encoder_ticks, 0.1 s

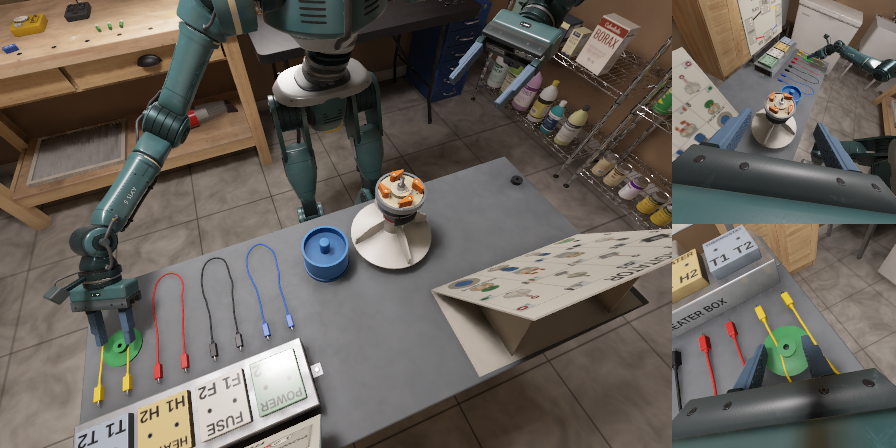R joints 8 40 19 57 -125 40 -28, 486 -654 35, 70 -20 -69, -29 -96 -1, 48. L joints 71 74 -65 124 -64 48 -33, 415 146 360, 25 -80 -55, -95 -30 0, 87. Torso joints 441. Base. Camera 792 -253 676, -53 17 -83, 35 94 -3
2143,2507,2268,2699,625,2505,1728,48,2853,2884,1314,3454,1323,2593,1678,87,441,0,0,2048

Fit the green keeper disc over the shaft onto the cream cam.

2187,2500,2247,2633,640,2481,1684,48,2853,2884,1314,3454,1323,2593,1678,87,441,0,0,2048
